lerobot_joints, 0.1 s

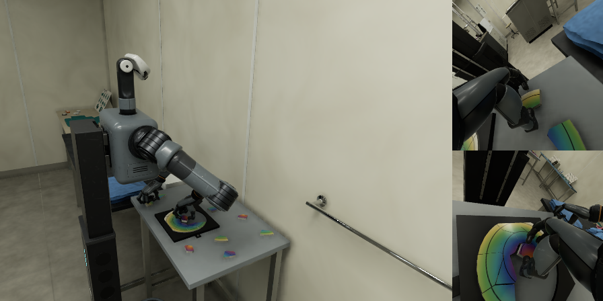R joints 40 46 -81 119 79 -57 -62, 283 -14 27, 0 0 -100, -68 73 0, 15, tips 16 24 109, 26 66 110, 6 44 64, -14 43 57. L joints 22 75 -76 132 78 -73 -112, 188 241 11, 0 -1 -100, 99 17 0, 26, tips 18 -17 108, 27 -75 109, 6 -44 75, -13 -40 67. Torso joints 805. Base. Camera -241 -1179 854, 51 79 -34, 85 -53 4
{"right_j1.pos": 40.4, "right_j2.pos": 46.4, "right_j3.pos": -80.9, "right_j4.pos": 118.9, "right_j5.pos": 79.4, "right_j6.pos": -56.7, "right_j7.pos": -62.5, "right_grip.pos": 16, "right_thumb_x.pos": 16.0, "right_thumb_y.pos": 23.6, "right_thumb_z.pos": 108.6, "right_index_x.pos": 25.7, "right_index_y.pos": 66.4, "right_index_z.pos": 109.7, "right_middle_x.pos": 5.6, "right_middle_y.pos": 44.3, "right_middle_z.pos": 63.7, "right_ring_x.pos": -13.5, "right_ring_y.pos": 42.7, "right_ring_z.pos": 57.1, "left_j1.pos": 21.9, "left_j2.pos": 75.3, "left_j3.pos": -76.4, "left_j4.pos": 132.3, "left_j5.pos": 77.7, "left_j6.pos": -72.9, "left_j7.pos": -112.1, "left_grip.pos": 27, "left_thumb_x.pos": 17.5, "left_thumb_y.pos": -17.0, "left_thumb_z.pos": 107.7, "left_index_x.pos": 26.6, "left_index_y.pos": -75.1, "left_index_z.pos": 108.8, "left_middle_x.pos": 5.6, "left_middle_y.pos": -43.7, "left_middle_z.pos": 75.0, "left_ring_x.pos": -13.1, "left_ring_y.pos": -40.3, "left_ring_z.pos": 66.6, "t1.pos": 804.6, "forward.pos": 0.0, "left.pos": 0.0, "turn_left.pos": 0.0}

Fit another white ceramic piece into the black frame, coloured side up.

{"right_j1.pos": 39.9, "right_j2.pos": 45.9, "right_j3.pos": -81.3, "right_j4.pos": 118.1, "right_j5.pos": 78.8, "right_j6.pos": -56.2, "right_j7.pos": -62.5, "right_grip.pos": 0, "right_thumb_x.pos": 20.6, "right_thumb_y.pos": 41.1, "right_thumb_z.pos": 101.0, "right_index_x.pos": 24.7, "right_index_y.pos": 47.9, "right_index_z.pos": 99.2, "right_middle_x.pos": 5.6, "right_middle_y.pos": 44.7, "right_middle_z.pos": 64.2, "right_ring_x.pos": -13.5, "right_ring_y.pos": 42.7, "right_ring_z.pos": 57.0, "left_j1.pos": 21.8, "left_j2.pos": 74.7, "left_j3.pos": -76.6, "left_j4.pos": 131.5, "left_j5.pos": 77.3, "left_j6.pos": -72.8, "left_j7.pos": -112.3, "left_grip.pos": 27, "left_thumb_x.pos": 17.6, "left_thumb_y.pos": -16.6, "left_thumb_z.pos": 107.6, "left_index_x.pos": 26.5, "left_index_y.pos": -75.0, "left_index_z.pos": 109.1, "left_middle_x.pos": 5.6, "left_middle_y.pos": -43.8, "left_middle_z.pos": 74.8, "left_ring_x.pos": -13.1, "left_ring_y.pos": -40.3, "left_ring_z.pos": 67.1, "t1.pos": 804.6, "forward.pos": 0.0, "left.pos": 0.0, "turn_left.pos": 0.0}
